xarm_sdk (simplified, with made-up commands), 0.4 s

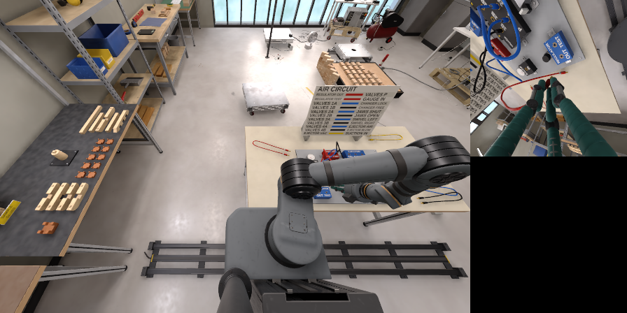R 332 -350 193, 49 6 -87, -86 -13 -49, 14. Base. Head 0 57. Camera 9 168 971, 54 0 -84, 0 -100 0
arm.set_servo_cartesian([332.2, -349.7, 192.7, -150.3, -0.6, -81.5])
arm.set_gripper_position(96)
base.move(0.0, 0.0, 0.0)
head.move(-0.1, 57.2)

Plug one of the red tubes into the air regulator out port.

arm.set_servo_cartesian([333.0, -352.4, 124.6, -148.9, -0.2, -82.2])
arm.set_gripper_position(1)
base.move(0.0, -0.2, 0.0)
